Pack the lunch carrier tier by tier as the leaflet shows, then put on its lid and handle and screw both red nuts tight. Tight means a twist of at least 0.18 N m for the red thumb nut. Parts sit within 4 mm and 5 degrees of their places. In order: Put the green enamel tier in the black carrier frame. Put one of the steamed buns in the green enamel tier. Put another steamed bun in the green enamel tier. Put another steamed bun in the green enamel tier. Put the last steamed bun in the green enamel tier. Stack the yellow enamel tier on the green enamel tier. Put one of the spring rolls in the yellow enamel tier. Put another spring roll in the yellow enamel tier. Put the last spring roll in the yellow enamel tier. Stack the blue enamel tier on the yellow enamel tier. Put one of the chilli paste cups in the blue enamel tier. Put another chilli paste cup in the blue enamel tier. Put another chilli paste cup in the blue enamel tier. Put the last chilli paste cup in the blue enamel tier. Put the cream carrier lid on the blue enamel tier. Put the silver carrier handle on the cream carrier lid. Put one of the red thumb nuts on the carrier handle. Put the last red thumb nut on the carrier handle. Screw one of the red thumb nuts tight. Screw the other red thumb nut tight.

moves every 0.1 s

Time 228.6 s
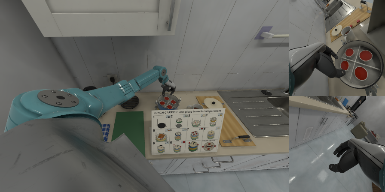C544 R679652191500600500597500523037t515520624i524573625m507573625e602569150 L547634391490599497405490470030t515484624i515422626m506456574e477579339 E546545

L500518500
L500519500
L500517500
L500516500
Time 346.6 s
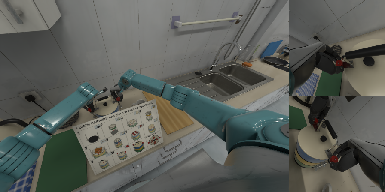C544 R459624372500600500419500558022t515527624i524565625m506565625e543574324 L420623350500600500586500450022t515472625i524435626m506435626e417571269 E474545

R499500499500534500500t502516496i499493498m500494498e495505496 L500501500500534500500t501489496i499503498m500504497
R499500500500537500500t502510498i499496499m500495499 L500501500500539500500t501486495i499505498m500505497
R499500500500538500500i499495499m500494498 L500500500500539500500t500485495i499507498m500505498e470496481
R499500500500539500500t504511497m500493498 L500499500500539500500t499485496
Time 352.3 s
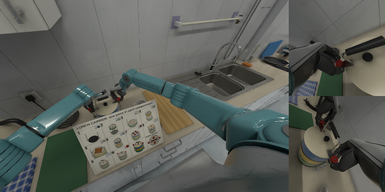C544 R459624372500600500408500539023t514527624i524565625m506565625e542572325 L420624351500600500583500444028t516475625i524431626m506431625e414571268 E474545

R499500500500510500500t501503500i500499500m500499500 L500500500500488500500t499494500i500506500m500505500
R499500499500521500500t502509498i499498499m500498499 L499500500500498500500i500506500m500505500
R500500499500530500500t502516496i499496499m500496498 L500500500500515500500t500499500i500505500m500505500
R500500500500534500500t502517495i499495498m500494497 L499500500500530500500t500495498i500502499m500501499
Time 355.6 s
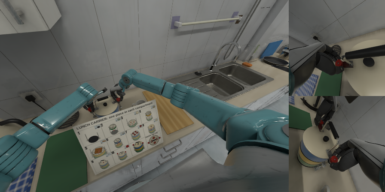C544 R459624372500600500412500547021t514527624i524563626m507563625e543572325 L419624351500600500588500453023t515472625i524434625m507434625e416570269 E474545

R500500499500528500500t502510497i499495498m500498498 L499500500499512500500t500495500i500504500
R499500499500533500500t503515496i498493498m499495497e498504498 L500500500500528500500t500497499i500501500m500501500
R499500500500536500500t505515496 L500500499501537500500t501491497i499503499m500503498
R499500500500538500500t507515496i498492497m499492497 L500500500500539500500t500486495i499506498m500505497
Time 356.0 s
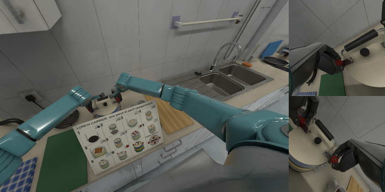C544 R459624372500600499442500582019t510529624i524561625m506564625e542574324 L420624351500600500564500423020t518470624i524435625m507435625e409571264 E474545

R500500501500539500500t509515496i499493498 L499500500500539500500t499484495i499507498m499507497e473495482
R501500501500539500500t509515496m500491497 L499500500500538500500t497486496
R501499501501540499500 L499499500500538500500t495486496
R501499501501539499500 L500499501500537499500t492487496i499508498
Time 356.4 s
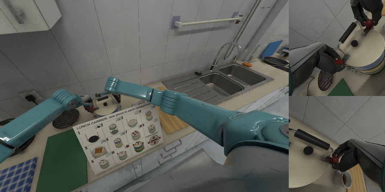C544 R459624371500600500494500600017t509529623i525560625m506564625e531575320 L420624351499600499515500401017t523468624i524434625m505437624e400569258 E474545

R501499501501527500500t511514497 L500499501500534499500t490487496m501504499
R502499501500512500500 L500499500500529499500
Rt513515496 L500499500501519500500t488488496
L501499500501509500500
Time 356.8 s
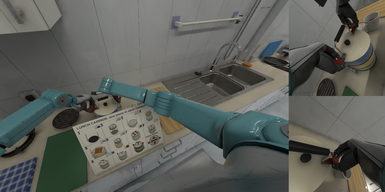C544 R459624371500600500510500599017t509529623i525560625m506564625e525574318 L419624351500600500481500402017t523467624i524434625m505436625e398567257 E474545

hold
Rt514515496
R501500501500501500500
hold
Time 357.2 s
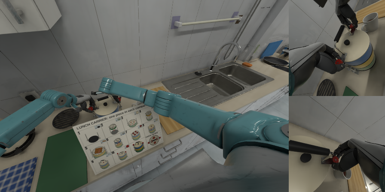C544 R459624371500600500511500599018t509529623i525560625m506564625e525574318 L419624351500600500481500402017t522467624i524434626m505436625e398567257 E474545

hold
R502499500500501500500t509509498i498497499m500494498 L500500501499502500500t493493498i499505499m501503499
R502499500500498500500t501502500i500499500m500499500 L500500502500500500500t499499500i500501500m500501500
R502500500500479500500t500499500i500501500m500501500e523502510 L500500502500485500500t500501500i500499500m500499500e503506500
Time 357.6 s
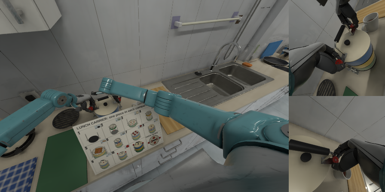C544 R459624371500600500507500600019t509528624i525560625m506565626e525574318 L419624351500600500483500401018t524469624i524434626m505436625e398567258 E474545

R501500500500457500500t500499500i500502500m500501500 L500500500500467500500t499501500i500498500m500498500
R501501500499445500500t500499500i500503500m500502500 L501500500499454500500t499502500i500497500m500497500
R501500500499443500500t499498500m500503500 L501500501500450500500t499502500i500497500m500497500
R500500500500446501500t499497500i500504500m500503500 L500500501501456501500t500503500m500497500
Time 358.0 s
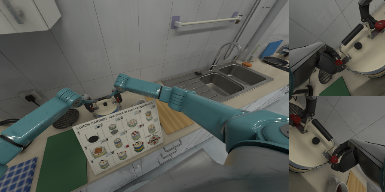C544 R460624372502600500438501578025t509526624i525564625m506567625e540575323 L419624351501600500545500410024t523471624i524431626m505432625e403571260 E474545

R499499499500450502500t500499500i500501500m500500499 L499500500500465501500
R499499499500463502500t500501500m500499500 L499500500500470501500m500500499
R498498500500477502500t506504500i498498500m500498500 L500500500500471500500t500498500i500502500m500503500
R499499500500489501500t506506500i498496500m500496500 L501500500500475500500
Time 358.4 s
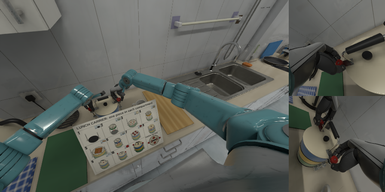C544 R460624372500600500410500543024t512526624i524564625m506567625e543572326 L419624351501600500578500438025t523472624i524431626m505433625e412572266 E474545

Rt505501500i499497500m500495500 L501500500500479500500t492499500i500503500m502500501
R499499499500508500500t503502500i500499500m500499500 L500500500500487501500t492496500i500506500m502504500
R499500499500520500500t502508498i499496499m500499499 L499500500499496501500i500506500m501505500
R500500499500529500500t502515497i499494498m500497498e501503499 L499500500499513500500t498501500m500505500
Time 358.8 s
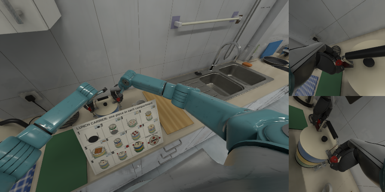C544 R459624371500600500418500558021t513527624i524563626m506564625e544573325 L419624352500600500586500449020t517471625i524436626m507435626e418572269 E474545

R500500500500534500500t501514497m500495498 L499500499500529500500t499495498i499503499m500502499e472501484
R499500500500536500500t503513497i499492498m500494498 L500501499500538500500t499488496i499505498m500503498
R499500500500538501500t504514496 L500500499500540500500t499482494i498507497m500504497
R499500500500539501500t506515496i498492497m499494498 L501500500500540499500t499483495i499508497
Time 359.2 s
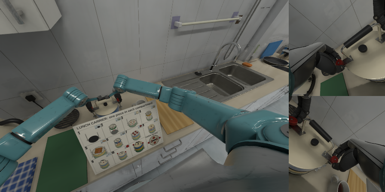C544 R460624372500600500458500591017t508530623i525561625m507563624e540575324 L419624351499600500549500413019t520470624i524434626m506437624e407572262 E474545

R499499500500539500500t509515497 L501500500500539499500t497485496i499510497
R499499500500539499500t511514497 L501499501500538499500
R499499500500538500500t514514497i498494498 L502499501501536499500t492487496e487491494
R499499499500526500500 L502499501501533499500
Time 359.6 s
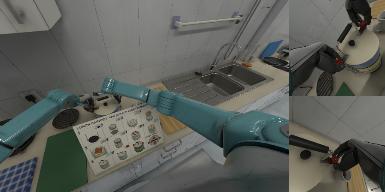C544 R460624371499600500508500600015t503531623i524560624m506563624e527575319 L420624351500600500499500400016t522468624i524437625m506436624e400570258 E474545

Rt518513497 L499499500500528500500
L499499500500518500500t491488496i499507498m500505499
Rt520514497 L499499500500508500500
Lt488489496
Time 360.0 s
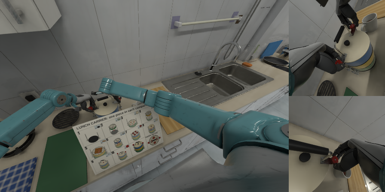C544 R459624371500600500512500599015t504531623i525560625m506562624e525574318 L419624352500600500478500402015t523467624i524438625m505436625e399568258 E474545

L500500499500501500500
hold
hold
hold
R500499500500503500500t513512498m500496498 L499500501499503500500t494492498i499504499
